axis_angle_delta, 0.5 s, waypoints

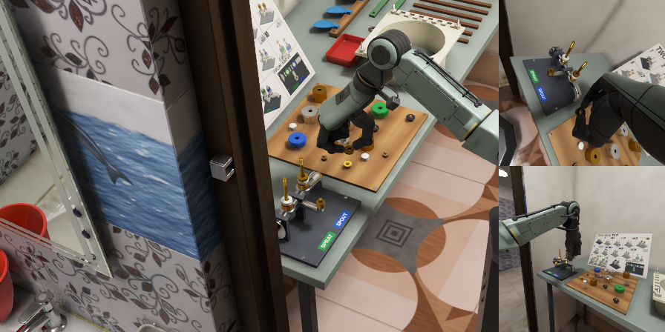R 256 394 108, 3 -15 -99, -14 98 -15, 7, tips 22 36 129, 24 72 130, 8 53 81, -13 50 71. Camera -1084 283 1347, 71 18 -68, 15 -98 -10

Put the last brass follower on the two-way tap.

position: -6.8 6.3 5.7; rotation: 0.00 0.00 -1.00 20.0; gripper: 0.0; thumb: 0.0 0.3 -0.1; index: 0.1 -0.2 -0.1; middle: 0.0 0.0 0.0; ring: 0.0 0.0 0.0
